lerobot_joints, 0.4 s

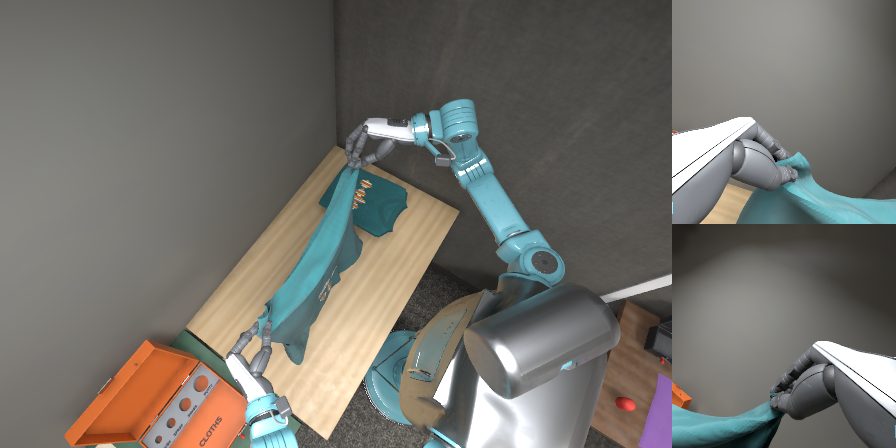R joints 87 39 -26 103 70 -83 45, 491 -165 790, 36 57 -74, 85 14 52, 0, tips 13 35 125, 21 48 125, 2 52 125. L joints 140 78 -116 123 88 -32 101, 463 213 696, 29 -90 -34, -95 -32 3, 0, tips 16 -40 125, 22 -51 126, 4 -45 125. Torso joints 501. Base. Camera 279 205 1385, 25 -34 -91, -83 -55 -2
{"right_j1.pos": 87.2, "right_j2.pos": 38.6, "right_j3.pos": -25.9, "right_j4.pos": 103.3, "right_j5.pos": 69.9, "right_j6.pos": -82.6, "right_j7.pos": 44.9, "right_grip.pos": 0, "right_thumb_x.pos": 12.7, "right_thumb_y.pos": 35.4, "right_thumb_z.pos": 124.6, "right_index_x.pos": 21.3, "right_index_y.pos": 47.6, "right_index_z.pos": 124.8, "right_middle_x.pos": 1.8, "right_middle_y.pos": 51.5, "right_middle_z.pos": 125.3, "left_j1.pos": 139.7, "left_j2.pos": 78.1, "left_j3.pos": -115.8, "left_j4.pos": 123.0, "left_j5.pos": 88.0, "left_j6.pos": -31.7, "left_j7.pos": 101.4, "left_grip.pos": 0, "left_thumb_x.pos": 15.6, "left_thumb_y.pos": -39.8, "left_thumb_z.pos": 124.7, "left_index_x.pos": 21.6, "left_index_y.pos": -51.4, "left_index_z.pos": 126.0, "left_middle_x.pos": 4.0, "left_middle_y.pos": -45.5, "left_middle_z.pos": 124.7, "t1.pos": 500.6, "forward.pos": 0.0, "left.pos": 0.0, "turn_left.pos": 0.0}

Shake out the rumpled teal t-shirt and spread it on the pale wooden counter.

{"right_j1.pos": 83.9, "right_j2.pos": 41.1, "right_j3.pos": -25.3, "right_j4.pos": 107.9, "right_j5.pos": 67.1, "right_j6.pos": -86.7, "right_j7.pos": 60.8, "right_grip.pos": 0, "right_thumb_x.pos": 20.9, "right_thumb_y.pos": 78.5, "right_thumb_z.pos": 100.2, "right_index_x.pos": 17.7, "right_index_y.pos": 20.6, "right_index_z.pos": 108.8, "right_middle_x.pos": 5.2, "right_middle_y.pos": 37.5, "right_middle_z.pos": 117.2, "left_j1.pos": 143.7, "left_j2.pos": 72.7, "left_j3.pos": -112.8, "left_j4.pos": 119.7, "left_j5.pos": 87.5, "left_j6.pos": -42.6, "left_j7.pos": 96.2, "left_grip.pos": 0, "left_thumb_x.pos": 21.4, "left_thumb_y.pos": -81.6, "left_thumb_z.pos": 99.4, "left_index_x.pos": 17.9, "left_index_y.pos": -21.8, "left_index_z.pos": 109.2, "left_middle_x.pos": 5.5, "left_middle_y.pos": -33.3, "left_middle_z.pos": 116.6, "t1.pos": 500.6, "forward.pos": -0.1, "left.pos": 0.1, "turn_left.pos": 0.0}
